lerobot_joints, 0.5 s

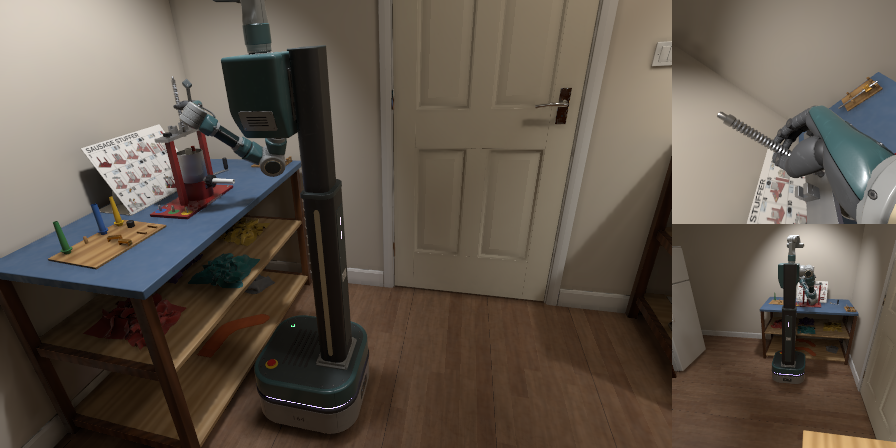R joints 17 13 -27 126 -65 -94 140, 528 -230 1138, 97 -26 -1, -26 -96 -5, 10, tips 16 33 124, 25 58 126, 7 59 125, -10 43 56, -22 42 51. Torso joints 742. Base. Camera -496 1119 1349, 28 -86 -43, -96 -27 -7
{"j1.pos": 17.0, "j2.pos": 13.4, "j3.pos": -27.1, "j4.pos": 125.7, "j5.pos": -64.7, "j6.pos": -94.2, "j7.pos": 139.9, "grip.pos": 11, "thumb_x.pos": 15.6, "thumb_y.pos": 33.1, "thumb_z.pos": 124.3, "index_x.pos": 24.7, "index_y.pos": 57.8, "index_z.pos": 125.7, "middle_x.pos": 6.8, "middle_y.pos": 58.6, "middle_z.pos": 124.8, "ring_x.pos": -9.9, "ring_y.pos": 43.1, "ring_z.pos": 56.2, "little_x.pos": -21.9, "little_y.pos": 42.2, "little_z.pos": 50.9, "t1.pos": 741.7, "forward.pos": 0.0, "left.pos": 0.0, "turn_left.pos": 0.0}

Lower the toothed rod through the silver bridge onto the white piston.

{"j1.pos": 15.5, "j2.pos": 13.8, "j3.pos": -27.4, "j4.pos": 124.8, "j5.pos": -65.2, "j6.pos": -93.5, "j7.pos": 142.3, "grip.pos": 0, "thumb_x.pos": 20.7, "thumb_y.pos": 57.1, "thumb_z.pos": 115.3, "index_x.pos": 22.0, "index_y.pos": 46.2, "index_z.pos": 121.5, "middle_x.pos": 5.8, "middle_y.pos": 47.8, "middle_z.pos": 119.7, "ring_x.pos": -10.1, "ring_y.pos": 42.9, "ring_z.pos": 56.1, "little_x.pos": -21.6, "little_y.pos": 42.2, "little_z.pos": 50.8, "t1.pos": 741.9, "forward.pos": -0.1, "left.pos": 0.0, "turn_left.pos": 0.0}
